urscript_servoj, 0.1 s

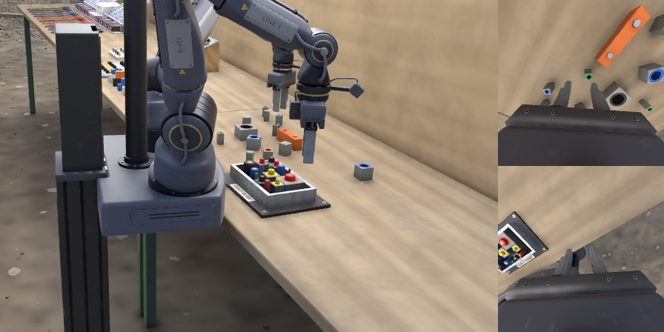R joints 18 -9 4 122 -21 63 13, 290 -321 1083, 0 0 -100, -30 -95 0, 33. L joints 30 42 -3 67 -17 61 -73, 508 504 947, 0 0 -100, -76 -65 1, 37. Torso joints 575. Base. Camera -195 -1515 1534, 27 90 -35, 96 -27 5
servoj([0.3055, -0.1589, 0.0725, 2.1346, -0.3663, 1.1062, 0.2253]) # right
rq_move(178) # right
servoj([0.5159, 0.7405, -0.0447, 1.1682, -0.3048, 1.0717, -1.2790]) # left
rq_move(169) # left
set_torso([0.575])
set_base([0.000, 0.000, 0.0000])

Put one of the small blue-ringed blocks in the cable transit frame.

servoj([0.3054, -0.1587, 0.0731, 2.1346, -0.3671, 1.1069, 0.2264]) # right
servoj([0.5803, 0.8531, -0.0425, 0.9143, -0.2682, 1.1825, -1.3164]) # left
